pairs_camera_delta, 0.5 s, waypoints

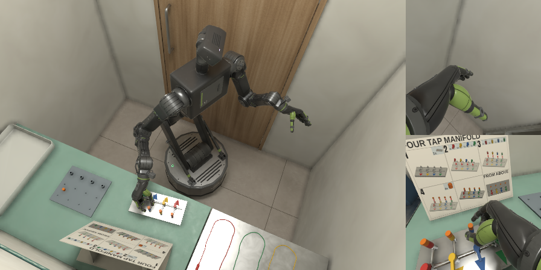R -273 357 1476, 40 82 41, -76 55 -35, 17, tips 16 24 124, 15 69 126, 7 43 68, -10 41 62, -21 39 55. L 532 -43 1619, 32 95 3, -89 31 -32, 96, tips 15 12 123, 21 -106 124, 4 -106 125, -13 -107 122, -28 -104 102. Base. Camera 1542, 3 -50 -86

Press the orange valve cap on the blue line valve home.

R: position x=+1 y=-3 z=-5 rotation rx=+1.7 ry=-0.9 rz=+0.6 grip=+2 thumb thumb_x=-1 thumb_y=+0 thumb_z=+0 index index_x=+0 index_y=+1 index_z=+0 middle middle_x=-1 middle_y=+1 middle_z=+5 ring ring_x=+0 ring_y=-1 ring_z=+5 little little_x=+0 little_y=-1 little_z=+3 | L: position x=+0 y=+0 z=+0 | base forward=+0 left=+0 turn_left=+0.0
